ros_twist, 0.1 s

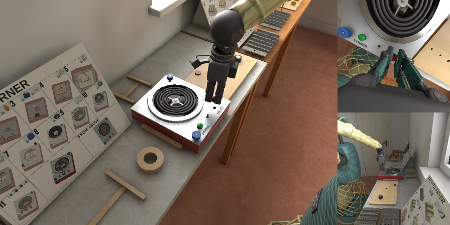R 553 -169 110, 0 0 -100, 25 -97 0, 13. Camera 355 396 664, 37 -57 -74, -83 -56 1

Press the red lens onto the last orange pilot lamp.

twist: {linear: {x: -0.022, y: -0.013, z: -0.075}, angular: {x: -0.09, y: 0.01, z: 0.09}}
gripper: {position: 0.009}
